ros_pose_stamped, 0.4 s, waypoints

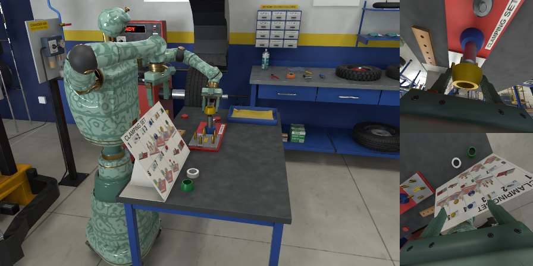R 380 -219 339, 0 0 -100, -26 -97 0, 95. L 507 215 149, 1 -58 -82, 100 1 0, 64. Base. Camera 817 -1324 723, -21 88 -41, 97 23 -1
right_pose: {position: {x: 0.3798, y: -0.2194, z: 0.3394}, orientation: {x: 0.991, y: -0.132, z: -0.001, w: 0.002}}
right_gripper: {position: 0.0949}
left_pose: {position: {x: 0.5072, y: 0.2147, z: 0.1490}, orientation: {x: 0.671, y: 0.677, z: -0.213, w: 0.215}}
left_gripper: {position: 0.0639}
base: {forward: 0.0000, left: 0.0000, turn_left: 0.000}

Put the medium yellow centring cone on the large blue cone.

right_pose: {position: {x: 0.3795, y: -0.2194, z: 0.3395}, orientation: {x: 0.991, y: -0.132, z: -0.001, w: 0.002}}
left_pose: {position: {x: 0.5064, y: 0.2149, z: 0.1157}, orientation: {x: 0.671, y: 0.677, z: -0.213, w: 0.215}}
left_gripper: {position: 0.0539}
